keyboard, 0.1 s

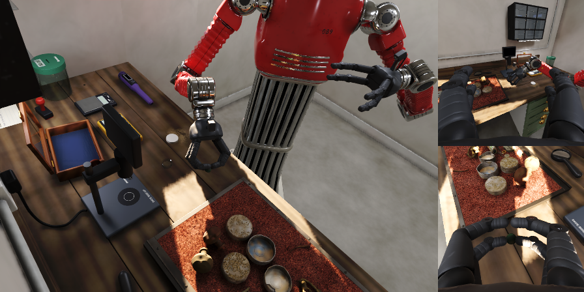R 60 645 537, 20 67 -72, -96 0 -27, 2, tips 18 -11 128, 18 7 127, -18 15 130, -18 -15 130. L 403 392 660, -95 7 -29, -29 2 96, 126, tips 18 74 147, 18 -74 147, -18 -74 147, -18 74 147. Camera 706, 10 71 70, 99 -13 0

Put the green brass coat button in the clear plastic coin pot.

R> a21 w9 e2 x1
